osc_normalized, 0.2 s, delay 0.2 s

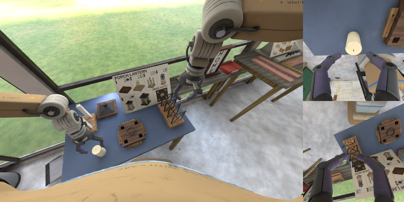R 385 -138 344, 0 0 -100, 0 100 0, 23, tips 0 -23 146, 0 16 146. L 205 320 113, -24 -11 -96, 41 -91 0, 65, tips 0 42 146, 0 -40 147. Base. Camera 91 4 710, 60 1 -80, 3 -100 0

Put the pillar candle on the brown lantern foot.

[0.000, 0.000, 0.000, 0.000, 0.000, 0.000, 0.73, 0.000, -0.028, 0.017, 0.000, 0.071, 0.029, 0.000, 0.000, 0.000, 0.000, 0.000, 0.000, -0.05, 0.000, 0.000, 0.000, 0.000, 0.000, 0.000, 0.000, 0.000, 0.000]
